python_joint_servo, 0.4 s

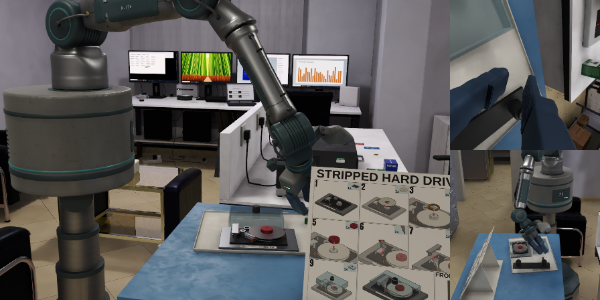R joints 48 76 71 53 49 -28, 563 -374 63, 43 42 -80, 75 33 57, 24. Torso joints 345. Base. Camera -5 -1391 450, 31 92 -22, 95 -32 1
arm.servo_j([0.844, 1.326, 1.247, 0.923, 0.853, -0.482])
arm.gripper.move(0.024)
torso.move(0.345)
base.move(0.000, 0.000, 0.000)

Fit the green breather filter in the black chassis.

arm.servo_j([0.857, 1.457, 1.005, 0.787, 1.085, 0.106])
